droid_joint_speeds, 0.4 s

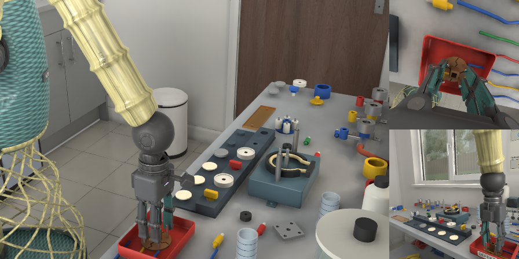R joints 150 28 -22 113 -23 -30 13, 582 -556 47, 0 0 -100, -44 -90 0, 42. Torso joints 554. Camera 680 -1482 747, -1 90 -45, 100 2 1

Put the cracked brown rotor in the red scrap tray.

[0.00, 0.00, 0.00, 0.00, 0.00, 0.00, 0.00, 0.49, 0.000]
